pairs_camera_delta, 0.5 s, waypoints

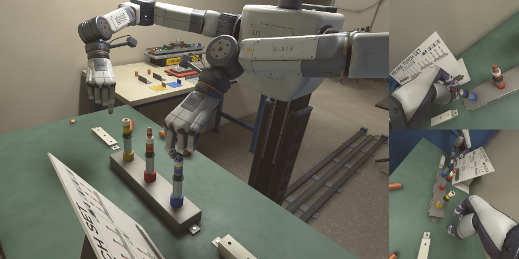R -252 -68 777, -8 87 48, 36 47 -80, 12, tips 15 28 124, 15 66 126, 7 43 74, -10 41 66, -22 39 59. L -32 50 568, -7 88 47, 69 -30 66, 4, tips 15 -37 126, 24 -56 127, 7 -56 126, -10 -40 66, -21 -39 60. Base. Camera 502, 7 -88 -48

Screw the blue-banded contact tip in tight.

R: position x=+0 y=+0 z=+0 thumb thumb_x=+0 thumb_y=+0 thumb_z=+0 index index_x=+1 index_y=+1 index_z=+0 middle middle_x=+0 middle_y=+0 middle_z=+0 little little_x=+0 little_y=+0 little_z=+0 | L: position x=+1 y=+1 z=+0 rotation rx=-1.9 ry=+25.6 rz=+13.7 grip=-4 thumb thumb_x=+1 thumb_y=-11 thumb_z=-4 index index_x=-2 index_y=+6 index_z=-3 middle middle_x=-1 middle_y=+3 middle_z=-3 ring ring_x=+0 ring_y=+0 ring_z=-5 little little_x=+1 little_y=+0 little_z=-4 | base forward=+0 left=+0 turn_left=+0.0
